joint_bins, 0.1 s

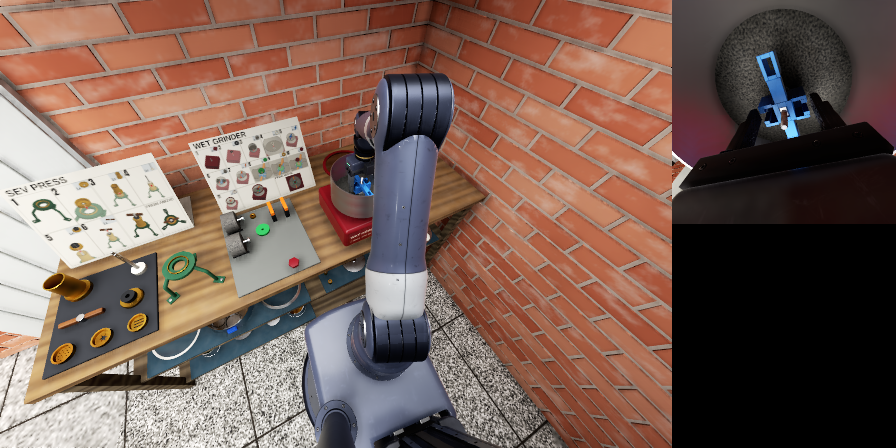R joints 16 41 76 0 64 -24, 538 -134 186, -3 0 -100, 14 -99 0, 72. Torso joints 541. Base. Camera 11 131 757, 55 -18 -81, -31 -95 0

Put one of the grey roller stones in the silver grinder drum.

127 123 124 128 137 124 168 128 128 128 128
